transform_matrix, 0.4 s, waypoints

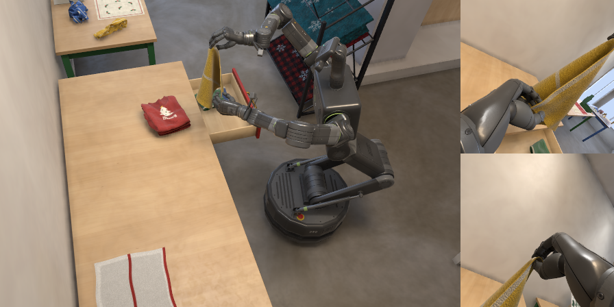R 621 -64 1261, 82 11 -56, 55 8 83, 0, tips 16 45 122, 20 57 125, 4 55 124, -12 52 122, -27 54 109. L 576 -4 1042, 26 -94 -21, -97 -25 -7, 15, tips 15 -34 123, 21 -63 125, 4 -64 125, -13 -62 121, -27 -64 109. Base. Camera 651 1399 2383, -6 -62 -78, -100 3 6
right matrix: -0.138 0.555 0.821 0.621 0.990 0.078 0.114 -0.064 0.000 0.828 -0.560 1.261; gripper: 0.000; thumb: 0.016 0.045 0.122; index: 0.020 0.057 0.125; middle: 0.004 0.055 0.124; ring: -0.012 0.052 0.122; little: -0.027 0.054 0.109
left matrix: -0.014 -0.966 0.259 0.576 -0.217 -0.250 -0.944 -0.004 0.976 -0.070 -0.206 1.042; gripper: 0.015; thumb: 0.015 -0.034 0.123; index: 0.021 -0.063 0.125; middle: 0.004 -0.064 0.125; ring: -0.013 -0.062 0.121; little: -0.027 -0.064 0.109
base: 0.000 0.000 0.000

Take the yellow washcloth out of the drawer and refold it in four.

right matrix: -0.147 0.553 0.820 0.621 0.989 0.082 0.121 -0.064 0.000 0.829 -0.559 1.262; gripper: 0.001; thumb: 0.017 0.058 0.116; index: 0.020 0.046 0.121; middle: 0.004 0.053 0.123; ring: -0.012 0.053 0.122; little: -0.027 0.055 0.109
left matrix: -0.012 -0.963 0.268 0.576 -0.217 -0.259 -0.941 -0.005 0.976 -0.069 -0.206 1.042; gripper: 0.014; thumb: 0.015 -0.032 0.125; index: 0.021 -0.061 0.126; middle: 0.004 -0.063 0.125; ring: -0.013 -0.059 0.121; little: -0.027 -0.061 0.109
base: 0.000 -0.001 -0.001
